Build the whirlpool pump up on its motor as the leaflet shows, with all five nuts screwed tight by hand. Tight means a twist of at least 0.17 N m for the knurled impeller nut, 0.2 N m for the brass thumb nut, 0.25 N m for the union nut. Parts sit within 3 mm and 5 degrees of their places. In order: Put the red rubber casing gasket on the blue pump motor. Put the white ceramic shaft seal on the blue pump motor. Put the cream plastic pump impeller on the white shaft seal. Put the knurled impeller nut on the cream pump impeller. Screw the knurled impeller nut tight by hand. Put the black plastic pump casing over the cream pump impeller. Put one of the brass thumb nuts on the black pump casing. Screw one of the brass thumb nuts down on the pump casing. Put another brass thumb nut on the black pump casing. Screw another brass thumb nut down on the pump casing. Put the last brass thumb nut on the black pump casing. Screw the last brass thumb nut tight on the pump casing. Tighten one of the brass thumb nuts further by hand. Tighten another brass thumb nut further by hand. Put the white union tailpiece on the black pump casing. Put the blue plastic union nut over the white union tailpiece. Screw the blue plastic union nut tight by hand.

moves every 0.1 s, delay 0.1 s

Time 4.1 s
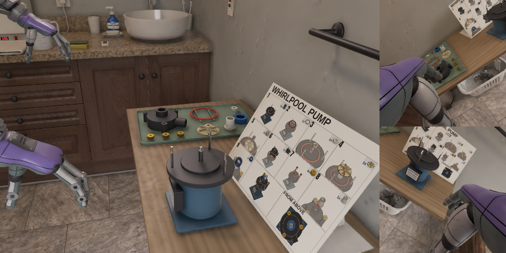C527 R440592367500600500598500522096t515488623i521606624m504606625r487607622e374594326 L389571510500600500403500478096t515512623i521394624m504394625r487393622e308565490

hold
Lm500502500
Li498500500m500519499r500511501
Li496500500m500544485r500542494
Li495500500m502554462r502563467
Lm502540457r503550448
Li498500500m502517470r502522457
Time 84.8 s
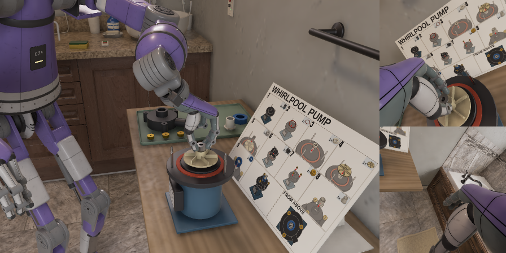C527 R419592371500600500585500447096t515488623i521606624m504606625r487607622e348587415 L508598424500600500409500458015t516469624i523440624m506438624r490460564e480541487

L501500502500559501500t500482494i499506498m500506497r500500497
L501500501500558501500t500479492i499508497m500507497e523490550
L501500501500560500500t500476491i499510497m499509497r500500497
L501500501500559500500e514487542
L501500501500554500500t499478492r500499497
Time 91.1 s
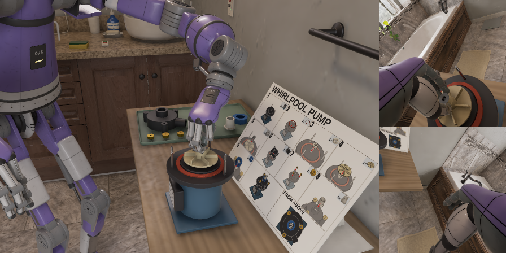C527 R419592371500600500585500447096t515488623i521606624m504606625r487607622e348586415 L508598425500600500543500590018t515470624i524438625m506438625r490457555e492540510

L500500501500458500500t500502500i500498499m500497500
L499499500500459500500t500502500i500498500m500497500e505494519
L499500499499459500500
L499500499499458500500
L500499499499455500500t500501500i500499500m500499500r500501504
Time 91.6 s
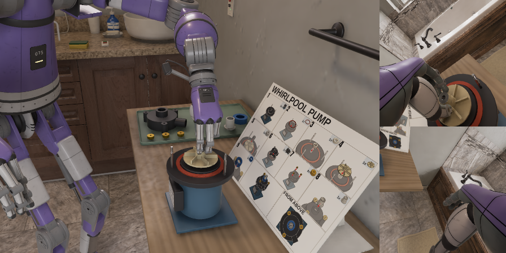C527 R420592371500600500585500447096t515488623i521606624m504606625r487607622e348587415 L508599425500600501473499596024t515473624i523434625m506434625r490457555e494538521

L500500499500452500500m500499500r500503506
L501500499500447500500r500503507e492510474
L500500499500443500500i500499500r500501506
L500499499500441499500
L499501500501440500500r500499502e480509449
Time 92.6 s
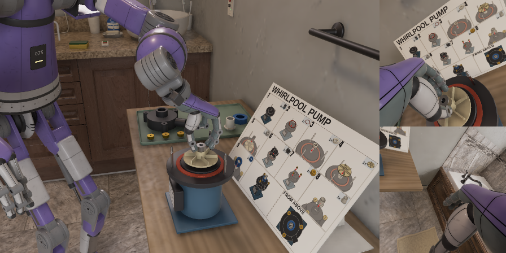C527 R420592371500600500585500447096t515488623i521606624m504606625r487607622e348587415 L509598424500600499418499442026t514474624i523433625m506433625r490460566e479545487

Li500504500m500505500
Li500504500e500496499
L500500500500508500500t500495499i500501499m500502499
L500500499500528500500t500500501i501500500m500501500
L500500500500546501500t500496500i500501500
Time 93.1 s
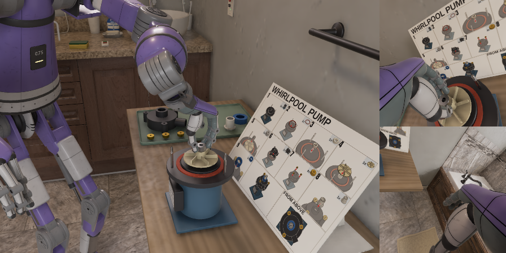C527 R420592371500600500585500447096t515488623i521606624m504606625r487607622e348587415 L508598425500600500424500435020t515473624i523438625m506438625r490460566e475541480

L500500501500555501500t500496501i500502501m500500501e533498551
L500500501499558500500t500494500m500499500
L500501500500558500500t500491498i499502499m500504498e525490551
L500501501500557501500t501481493i499507497m499510496r500500497
L501500501500559501500t500479492i498510496m499511495
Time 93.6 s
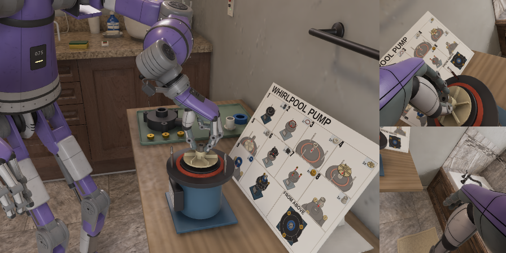C527 R419592371500600500585500447096t515488623i521606624m504606625r487607622e348587415 L508598424501600501404500527016t517470625i523439625m506439625r490460566e490540504

L501500501499557501500t499482494i499509497m500510496r500500497e512489538
L501500501499553501500t498484495r500500497
L501500501500547501500
L501500501500544501500t498485495r500500497
L501500501499541500500t498486496i498508498m499509497r500499497
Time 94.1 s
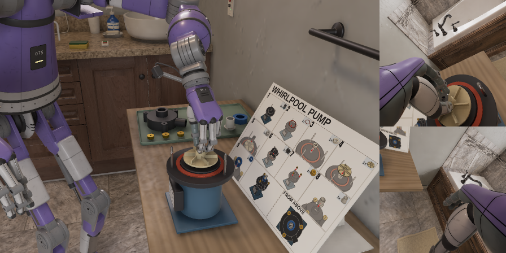C527 R420592371500600500585500447096t515488623i521606624m504606625r487607622e348587415 L508598425500600501464499593014t518468624i524439625m507439625r490460561e495535520

L501500501499539500500t498487496
L502500501500540501500t497487496i499507498r500499498
L502500500500541501500t497488497m500508497r500499498
L502500500500541501500t497491498i499506498m500506498e488517469
L501500500499528501500t499497499i499502499m500502499r500500501
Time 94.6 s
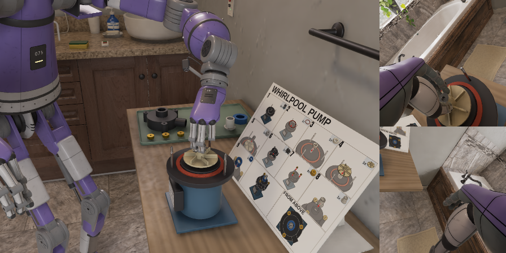C527 R419592371500600500585500447096t515488623i521606624m504606625r487607622e348587415 L508598425500600501533499594015t517469624i524439625m506439625r490458557e494538516

L501500501500510501500t500500499i499499500m500499500
L501500501500486500500t500501499i500498500
L501500500501468499500t500501500i500498500m500498500
L501500500500458500500t500502500i500498500m500498500
L500500500500457500500t500503500i500497500m500497499
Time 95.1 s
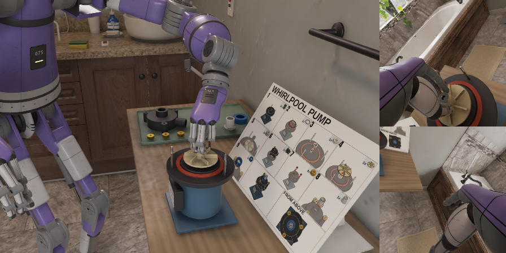C527 R420592371500600500585500447096t515488623i521606624m504606625r487607622e348587415 L508598425501600501522499598020t517471624i524436625m506436626r490458558e493540515

L499500500499458500500t500502500i500497500e503497514
L499500499499457500500m500498500
L500500499499456500500t499501500m500498500r500501503
L501499499499454500500r500501505
L501499499500448500500t498501500r500501506
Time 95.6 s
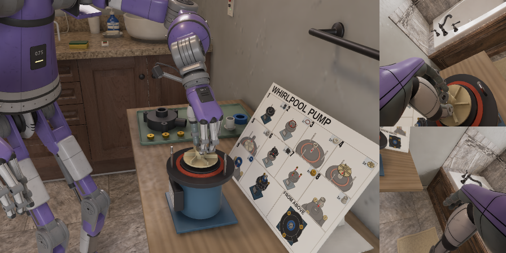C527 R420592371500600500585500447096t515488623i521606624m504606625r487607622e348586415 L508598425500600500448500586026t517473624i524433625m506433625r490459560e494540521

L501500499500444500500e490511466
L500500499500442500500r500500503
L500500500501442499500
L499500500501440500500e476507446
L499501500502440500500
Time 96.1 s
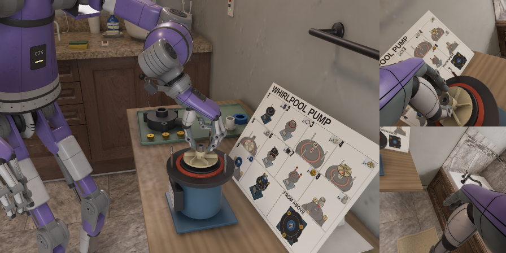C527 R420592371500600500585500447096t515488623i521606624m504606625r487607622e348587415 L509598425500600499400500505027t515474624i524433625m506432625r490460566e488545505

L499500500502441500500
L498501501502445501500t500501500i500503500m500502500e467489447
L498501501501464500500i500505500m500505500
Li500505500e492488484
Li500504500m500505500
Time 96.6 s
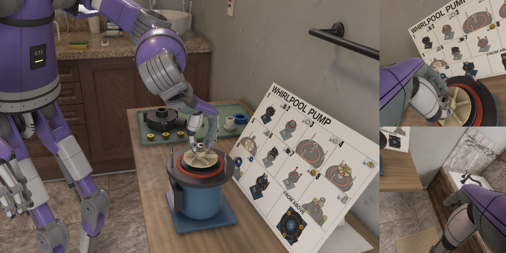C527 R420592371500600500585500447096t515488623i521606624m504606625r487607622e348586415 L508598425500600500429500429024t515475624i524436626m506435625r490460566e475543481

L500499500500503500500t500497500m500501500e505494502
L500500500500520500500t501486497i499506498m500505498r500500498e518493518
L501499500500541500500t500497500i500501500m500501500r500500501
L500500501500554501500t500501500m501500500r500500501e535492547
L500501501500558501500t500490497i499505498m500505498r500500499
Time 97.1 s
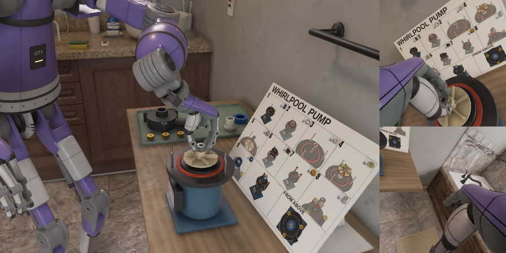C527 R420592371500600500585500447096t515488623i521606624m504606625r487607622e348586415 L508598424500600500409500459018t516472624i524440625m506438625r490460566e481540487

L499501501500560501500t501478493i498511496m499510496r500500497
L500499500500558500500t502475491i498513495m499511495
L500499500500558500500t501477492r500500497
L500499501500557500500m500509496r500500497
L500499501499554501500t500480493i497512496e509488531
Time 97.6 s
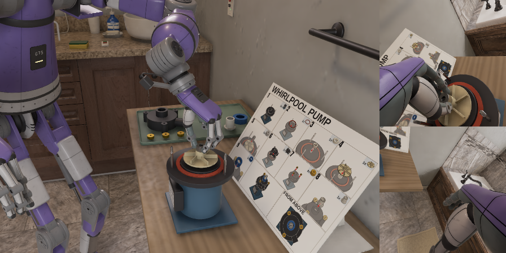C527 R420592371500600500585500447096t515488623i521606624m504606625r487607622e348587415 L508599425500600501418500557013t517469623i524440625m506441624r490459562e493537511

L500500501499549501500t500483494i497511496m500508496r500500497
L500500501499544501500t499486496i498511497m500507497
L500500501500541500500t499487496r500499497
L501500501500539500500t499488497i499510497
L501500500500538500500t499489497m500507498r500499498
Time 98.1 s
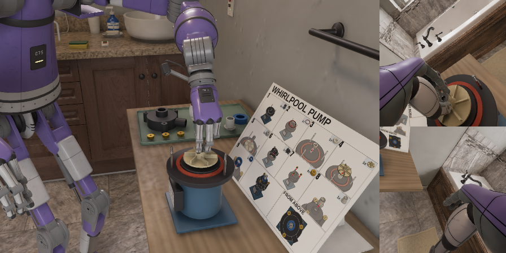C527 R420592371500600500585500447096t515488623i521606624m504606625r487607622e348587415 L508599425500600501485499599014t516469623i524440626m506439625r490459558e495532520

L501500501500540500500t499490497i498509497m500506498r500499499
L501500501500543501500i498508497r500499499e490520474
L501500501499536501500t499492497i498507497m500505498r500499499
L500500501499521501500t499492498
Lt500491498
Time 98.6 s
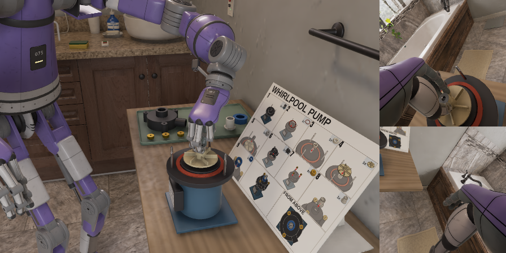C527 R420592371500600500585500447096t515488623i521606624m504606625r487607622e348587415 L508599425500600500548500588015t516470624i524440625m506439625r490457556e492539511

Lt500489497i498508497m499506497
Lt500488496i498509497
Lt500494499i499505499m500504499
Lt500499500i500501500m501500500
L501500500500491500500t500501500i500499500m501499500
L501500500501475500500t500502500i500499500m500499500
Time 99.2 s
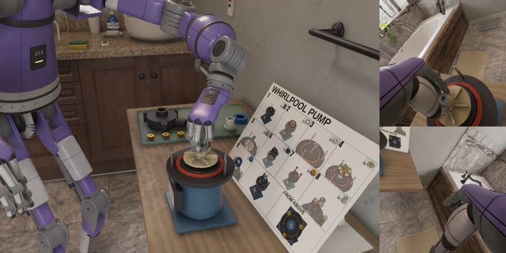C527 R420592371500600500585500447096t515488623i521606624m504606625r487607622e348587415 L508598425500600500549500587017t515470624i524439626m506438625r490457556e492539510

L501500501501462500500t500502500i500498500m500498500
L501500501500459500500t500503500i500498500m500498500
L500500500499459500500t500502500i500498499m500498499
L500500499499460500500t500501500
L499500499499459500500m500499500
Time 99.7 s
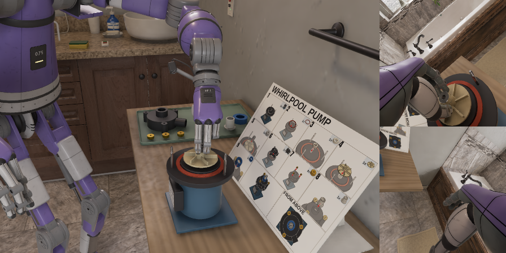C527 R420592371500600500585500447096t515488623i521606624m504606625r487607622e348587415 L508599425500600501487499599023t515473624i524435625m506435625r490457556e495536520

L500500499500457500500
L500499499500454500500i500498500m500498500r500501504
L501499499500448499500r500503506
L500500499500443499500m500499500r500503507
L500500499500441499500r500501506e485511456
